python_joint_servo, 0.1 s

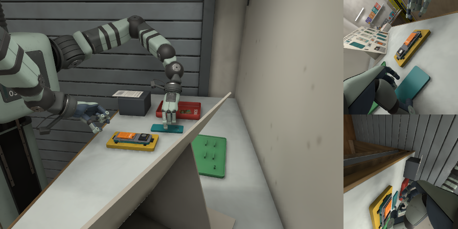R joints 124 5 51 142 4 52 -111, 333 86 56, 74 21 -64, -28 96 -1, 28, tips 13 11 90, 13 67 92, 5 37 62, -8 34 55. L joints 126 58 37 104 29 -30 -110, 470 249 17, 1 0 -100, -29 96 -1, 35, tips 12 -7 94, 13 -72 95, 6 -36 62, -8 -34 55. Torso joints 670. Base. Camera 773 -390 376, -37 83 -41, 91 41 1
right.servo_j([2.157, 0.087, 0.885, 2.473, 0.065, 0.903, -1.935])
right.gripper.move(0.028)
right.move_thumb(0.013, 0.011, 0.090)
right.move_index(0.013, 0.067, 0.092)
right.move_middle(0.005, 0.037, 0.062)
right.move_ring(-0.008, 0.034, 0.055)
left.servo_j([2.205, 1.009, 0.645, 1.809, 0.507, -0.516, -1.914])
left.gripper.move(0.035)
left.move_thumb(0.012, -0.007, 0.094)
left.move_index(0.013, -0.072, 0.095)
left.move_middle(0.006, -0.036, 0.062)
left.move_ring(-0.008, -0.034, 0.055)
torso.move(0.670)
base.move(0.000, 0.000, 0.000)

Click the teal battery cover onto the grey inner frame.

right.move_index(0.013, 0.068, 0.092)
right.move_middle(0.005, 0.036, 0.062)
left.servo_j([2.218, 1.011, 0.644, 1.813, 0.516, -0.523, -1.911])
left.move_thumb(0.013, -0.006, 0.094)
